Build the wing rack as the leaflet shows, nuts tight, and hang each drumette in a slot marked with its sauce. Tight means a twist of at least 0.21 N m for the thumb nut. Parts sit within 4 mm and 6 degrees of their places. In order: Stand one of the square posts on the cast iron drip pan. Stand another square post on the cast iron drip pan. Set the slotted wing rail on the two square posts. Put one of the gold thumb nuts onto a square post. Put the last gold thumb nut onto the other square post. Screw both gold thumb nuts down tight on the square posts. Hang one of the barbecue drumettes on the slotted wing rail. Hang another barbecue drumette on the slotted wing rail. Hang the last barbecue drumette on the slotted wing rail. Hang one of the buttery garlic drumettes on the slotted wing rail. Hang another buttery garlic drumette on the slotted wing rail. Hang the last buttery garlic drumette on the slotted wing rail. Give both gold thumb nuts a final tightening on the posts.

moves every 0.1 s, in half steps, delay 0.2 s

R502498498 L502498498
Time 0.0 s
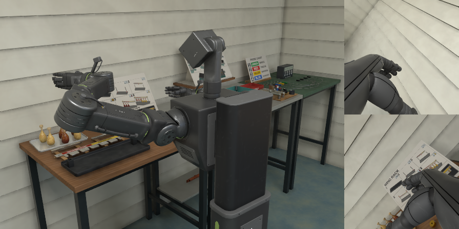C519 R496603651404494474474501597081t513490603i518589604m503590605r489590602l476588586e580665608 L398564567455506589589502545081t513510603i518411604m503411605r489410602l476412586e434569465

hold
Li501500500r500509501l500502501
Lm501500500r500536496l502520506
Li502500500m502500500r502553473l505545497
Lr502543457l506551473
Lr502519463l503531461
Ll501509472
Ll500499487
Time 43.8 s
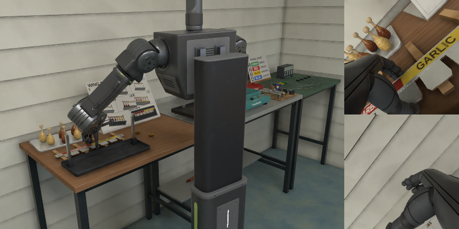C519 R486547682403494478478501598081t513490603i518589604m503590605r489590602l476588586e569608635 L400662624500600499567499426053t515493605i518427606m503427606r492466555l482467550e419595534

L502448500
L502460498
L500476498
hold
hold
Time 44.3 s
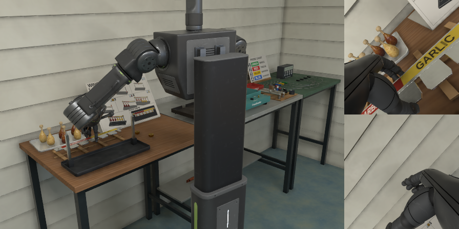C519 R486547681403494478478501598081t513490603i518589604m503590605r489590602l476588586e569608635 L400653624500600500567499426053t515493605i518427606m503427606r492466555l482467550e416592532

hold
L511470491
L517440481502500502500
L526410472
L530396466
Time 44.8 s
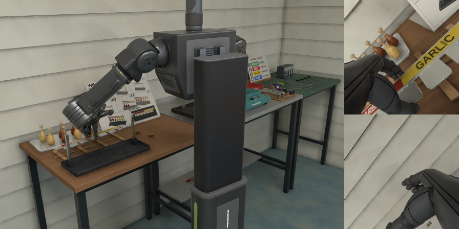C519 R486547682403494478478501598081t513490603i518589604m503590605r489590602l476588586e569608635 L401648623500600500567500426053t515493605i518427606m503427606r492466555l482467550e415590530

L533386464e470448468
L535386462498502500500e470444470
L539390457
L546402447
L559434432
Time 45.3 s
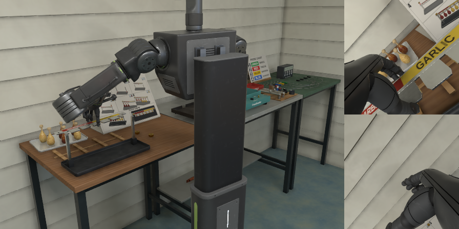C519 R486547681403494478478501598081t513490603i518589604m503590605r489590602l476588586e569608635 L407627616499600500567501426053t515493605i518427606m503427606r492466555l482467550e409579522

L568470425498502500500
L557510438
L537534461
L517532481
L509518493
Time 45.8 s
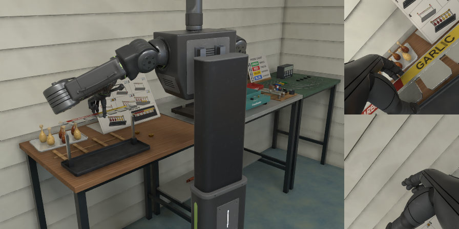C519 R486547681403494478478501598081t513490603i518589604m503590605r489590602l476588586e569608635 L419618602499600500566501425053t515493605i518427606m503427606r492466555l482467550e409572512

hold
hold
hold
hold
hold
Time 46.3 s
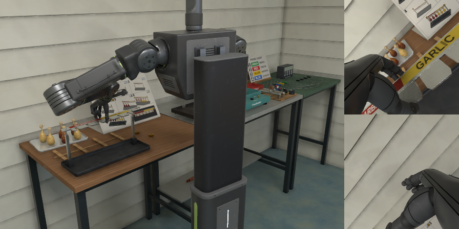C519 R486547681403494478478501598081t513490603i518589604m503590605r489590602l476588586e569608635 L420622601499600499566500425053t515493605i518427606m503427606r492466555l482467550e409572512

R502498498
R500496494498496504500
R499490486495490510500
R498482474491484515500e506498500
R496472466488478523500e510498503
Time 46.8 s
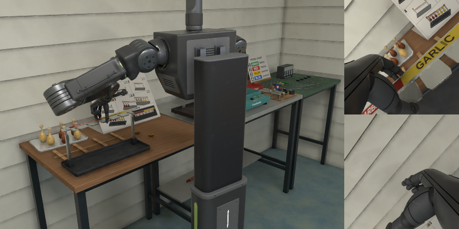C519 R486546680403492476475502597081t513490603i518589604m503590605r489590602l476588586e569608635 L420622601499600499566500425053t515493605i518427606m503427606r492466555l482467550e409572512

R499464458482470531500e512498503
R503456452475464538500e510498501
R510448451467460544500e512498501
R519442455458456549500e514498501
R529438464448452554500e516498501
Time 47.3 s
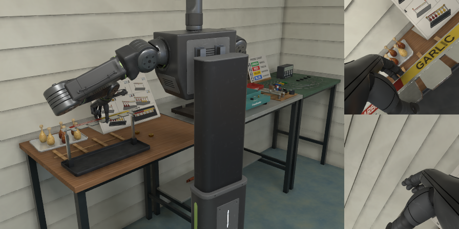C519 R485538672414468460456507589081t513490603i518589604m503590605r489590602l476588586e571608635 L420622601499600499566500425053t515493605i518427606m503427606r492466555l482467550e409572512

R540438479438450558500e516498501
R546442499428450559500e518496501
R551454522416450558500e518496499
R549470548406452555500e518498499
R543492569394452551500e516498499
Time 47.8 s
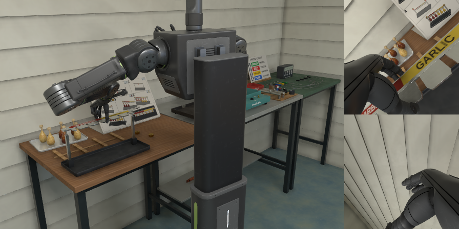C519 R493523667455419462422515560081t513490603i518589604m503590605r489590602l476588586e575607636 L420622600499600499566500425053t515493605i518427606m503427606r492466555l482467550e409572512

R530520588387454544500e516498499
R513552597379454536500e518496499
R493584596374456527500e518496499
R476614583370458517500e520494499
R462640561369458507500e522492502
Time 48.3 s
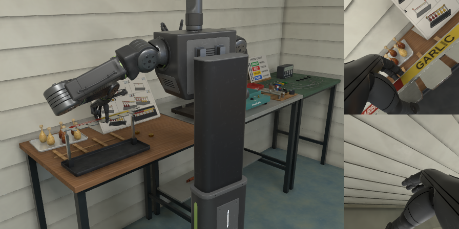C519 R501526687490406534402515512081t513490603i518589604m503590605r489590602l476588586e579606635 L420622601499600499566500425053t515493605i518427606m503427606r492466555l482467550e409572512

R454660533370458497500e524492504
R452672503374458489500e526490504
R456678473379458481500e530486506
R467676450386460474500e531482508
R483666431394462468500e533480510
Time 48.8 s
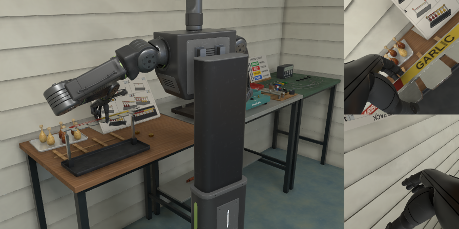C519 R491562699470476592405503470081t513490603i518589604m503590605r489590602l476588586e585605635 L420622601499600499566500425053t515493605i518427606m503427606r492466555l482467550e409572512

R500650420404464467500e533480510
R512628413414468468500e533480510
R520606411424470471500e529480510
R524582415432474473500e523482510
R527560426443476478500
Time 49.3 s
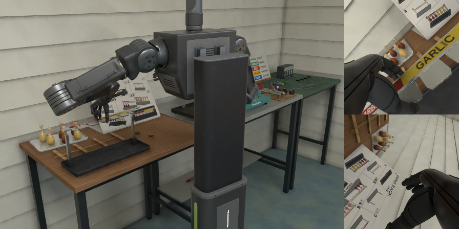C519 R488602679450557565417490445081t513490603i518589604m503590605r489590602l476588586e592601636 L420622601499600499566500425053t515493605i518427606m503427606r492466555l482467550e409572512

R524542438455480483500
R521530451467486488500
R514518469477490490500
R509508485
hold
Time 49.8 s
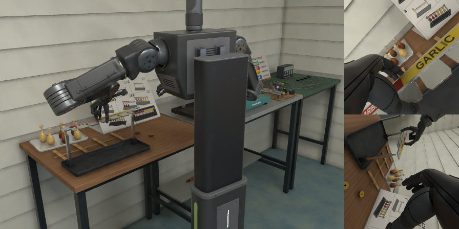C519 R493613666452580536423482439081t513490603i518589604m503590605r489590602l476588586e596599637 L420622601499600499566500425053t515493605i518427606m503427606r492466555l482467550e409572512

hold
R502498498
hold
hold
R504498496
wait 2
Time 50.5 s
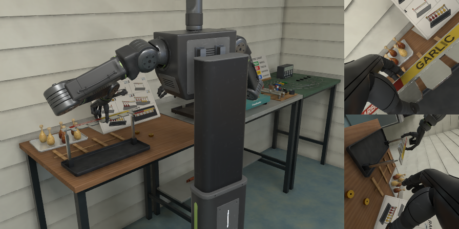C519 R494614664453582533424481438081t513490603i518589604m503590605r489590602l476588586e596598637 L420622601499600499566500425053t515493605i518427606m503427606r492466555l482467550e409572512

R502498498
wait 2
L500504498500500502500
L500508498
L500512498
L500510498
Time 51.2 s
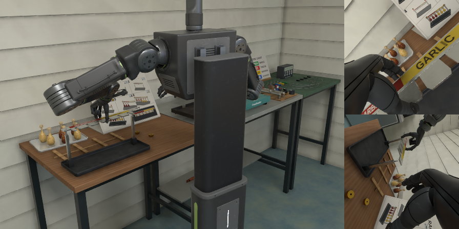C519 R494614664453582533424481438081t513490603i518589604m503590605r489590602l476588586e596598637 L420622600499600499566500425053t515493605i518427606m503427606r492466555l482467550e409573512

L502512498
L502514498
L502516498
L502516498
L502510498
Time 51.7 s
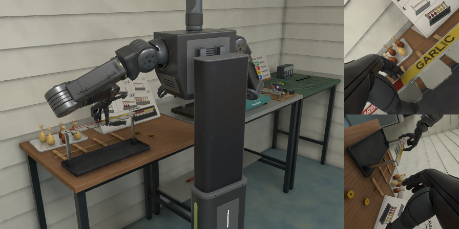C519 R494614664453582533424481438081t513490603i518589604m503590605r489590602l476588586e596598637 L420626600498600499566500425053t515493605i518427606m503427606r492466555l482467550e410574512

hold
hold
hold
R517502517 Lt500493500i500504500m500503500
R532508536 Lt500501500i500501500m500501500
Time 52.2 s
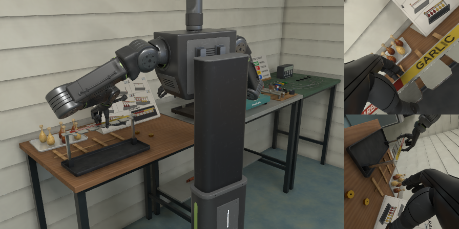C519 R494614664453582533424481438081t513490603i518589604m503590605r489590602l476588586e596598637 L420628600498600499566501425053t515493605i518427606m503427606r492466555l482467550e411575512

R548514558 L502496500i500499500m500499500
R557516568 L502492500t500501500i500498500m500498500
R559516572 L502474500t500501500i500497500m500497500
R555516568 L502458498t500502500i500497500m500497500
R544514553 L502450498t499510500i500490499m501492500
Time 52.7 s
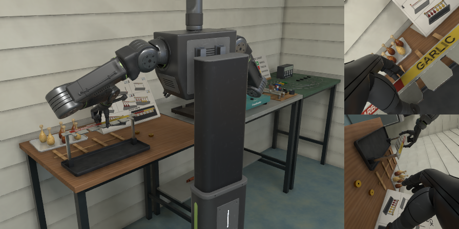C519 R504617676453582532424480438081t513490603i518589604m503590605r489590602l476588586e601594638 L420626601498600499566501425058t515495605i518424606m503425606r492466555l482467550e410574512

R532508536 L500454498t498511500i501489499m502491500
R517504519 L500470498
R508500507 Li501499500
Li501502500m501499499
L502498498
